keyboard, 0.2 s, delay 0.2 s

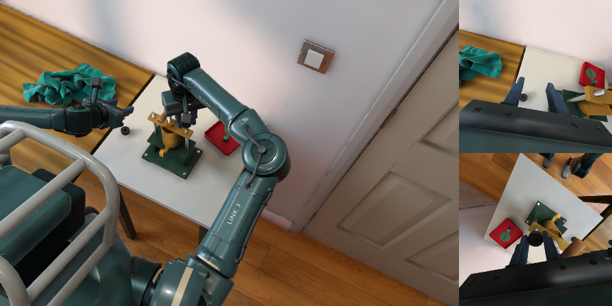R -42 900 605, 2 100 -2, -94 1 -34, 28. L -237 970 695, 33 64 69, 90 0 -43, 45. Base. Camera 1138, 7 87 49, 100 -9 0

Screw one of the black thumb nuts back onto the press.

R> f8 q2 j1 x27
